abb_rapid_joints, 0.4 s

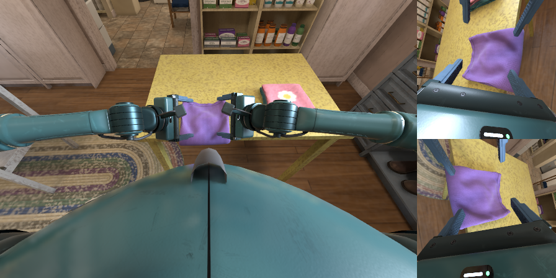R joints 66 48 -88 128 -151 49 172, 443 -41 901, 57 54 -62, 73 1 68, 103. L joints 67 52 -89 130 -151 47 173, 438 64 899, 58 -53 -62, -73 0 -68, 102. Torso joints 365. Base. Head 0 56. Camera 100 0 1280, 56 0 -83, 0 -100 0
T_ROB_R: MoveAbsJ [66.2,47.5,-87.8,127.6,-150.6,49.4,172.3], vmax, fine, tool0;
T_ROB_R: g_MoveTo 103.0;
T_ROB_L: MoveAbsJ [66.8,52.3,-89.2,129.9,-150.8,47.4,172.5], vmax, fine, tool0;
T_ROB_L: g_MoveTo 101.7;
Set_torso [364.7];
Set_base [0.0,0.0,0.0];
Set_head [0.1,56.1];

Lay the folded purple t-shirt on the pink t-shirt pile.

T_ROB_R: MoveAbsJ [44.8,48.4,-73.4,131.5,-163.2,48.9,163.8], vmax, fine, tool0;
T_ROB_R: g_MoveTo 100.9;
T_ROB_L: MoveAbsJ [45.2,53.9,-74.4,133.9,-163.6,46.5,165.9], vmax, fine, tool0;
Set_base [0.0,0.2,0.0];
